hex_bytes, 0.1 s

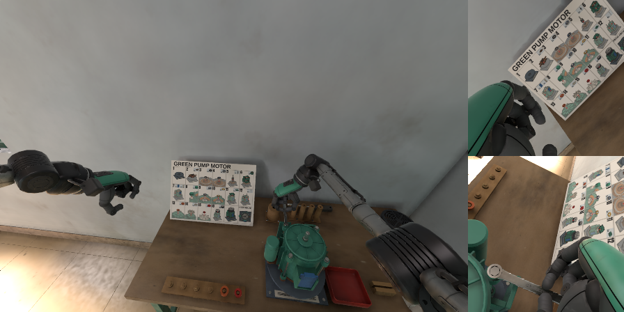R 194 543 435, 10 97 -22, -96 15 25, 0, tips 17 35 107, 19 54 109, 6 45 63, -10 43 56, -22 42 51. L -305 384 334, 0 100 0, -32 0 -95, 15, tips 17 -26 106, 18 -68 108, 6 -44 74, -10 -40 66, -21 -39 59. Base. Camera 755, 0 55 83, 100 0 0

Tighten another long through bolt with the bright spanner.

80980681B80B8157E1FF9800800800800800800800800800800800800800800800800800800800800800D87800800800800800800800800800800800800800800800800800800
